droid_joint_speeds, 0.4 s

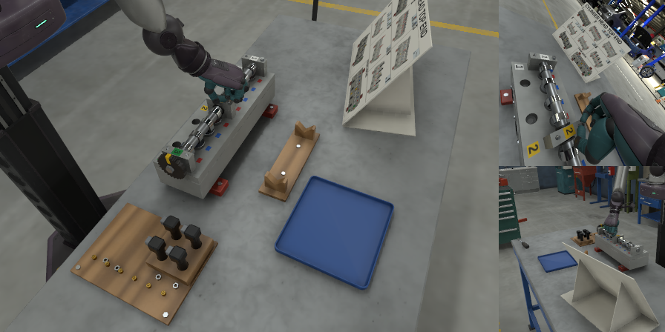R joints -13 56 6 103 -41 -16 18, 536 212 1005, 0 0 -100, 76 65 0, 0, tips 17 35 106, 19 56 107, 7 44 64, -10 42 58, -22 41 52. Torso joints 924. Base. Camera 909 -358 1568, -33 56 -76, 89 45 -5

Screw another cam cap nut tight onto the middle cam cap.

[0.00, 0.00, 0.00, 0.00, 0.00, 0.00, 0.00, 0.94, -0.001, -0.015, 0.002, -0.002, 0.016, 0.005, 0.000, 0.000, 0.000, 0.000, 0.000, 0.000, 0.000, 0.000, 0.000, 0.000, 0.000, 0.000, 0.000]
